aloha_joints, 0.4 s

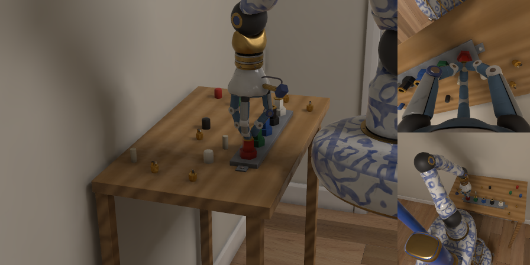R joints -56 25 -57 136 36 35 -63, 374 28 71, 1 -1 -100, 82 57 0, 6, tips 0 -10 146, 11 6 145, -9 6 145. Torso joints 510. Base. Camera -12 1306 625, 34 -86 -38, -93 -35 -3
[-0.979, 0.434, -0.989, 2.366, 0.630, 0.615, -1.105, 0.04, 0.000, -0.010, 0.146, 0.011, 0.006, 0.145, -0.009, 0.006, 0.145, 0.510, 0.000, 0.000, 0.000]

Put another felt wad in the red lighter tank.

[-0.979, 0.434, -0.989, 2.366, 0.630, 0.615, -1.105, 0.06, 0.000, -0.011, 0.146, 0.012, 0.007, 0.146, -0.011, 0.007, 0.146, 0.510, 0.000, 0.000, 0.000]
